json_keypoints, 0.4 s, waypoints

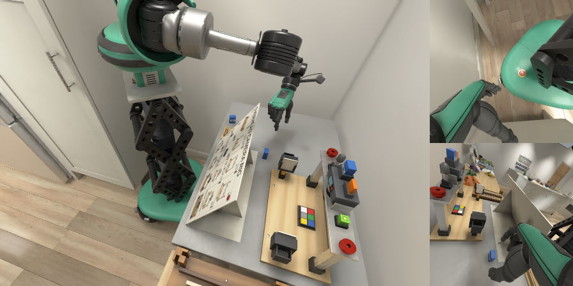R 421 -316 974, 3 -25 -97, -92 -38 7, 43, tips 15 6 124, 15 84 125, 6 44 74, -10 40 66, -22 39 60. L 70 271 516, -64 5 -76, -74 23 64, 96, tips 15 12 123, 21 -106 124, 4 -106 125, -13 -107 122, -28 -104 102. Base. Camera -77 -771 1484, 28 64 -72, 92 -38 3
{"right": {"points": [417.2, -286.3, 1090.6, 449.8, -304.3, 972.2, 391.4, -328.0, 976.6], "thumb": [15.3, 5.9, 124.5], "index": [15.1, 84.4, 125.4], "middle": [6.4, 43.8, 74.2], "ring": [-9.9, 40.2, 65.9], "little": [-21.6, 39.2, 59.7]}, "left": {"points": [147.3, 264.1, 607.7, 27.3, 283.7, 552.9, 112.8, 257.4, 479.1], "thumb": [15.1, 12.1, 123.1], "index": [21.1, -105.7, 124.2], "middle": [4.0, -106.2, 125.3], "ring": [-12.5, -106.9, 121.6], "little": [-28.2, -104.4, 102.2]}, "base": [0.0, 0.0, 0.000]}

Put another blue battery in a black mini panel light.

{"right": {"points": [424.5, -185.5, 1075.1, 452.3, -212.4, 957.9, 395.6, -219.3, 960.0], "thumb": [14.7, 9.3, 124.6], "index": [15.1, 81.4, 125.3], "middle": [6.4, 42.8, 74.1], "ring": [-9.9, 40.2, 66.9], "little": [-20.6, 39.2, 59.7]}, "left": {"points": [147.2, 264.2, 607.6, 27.3, 283.8, 552.9, 112.8, 257.4, 479.1], "thumb": [15.0, 12.0, 123.1], "index": [21.1, -105.6, 124.2], "middle": [3.9, -106.2, 125.3]}}
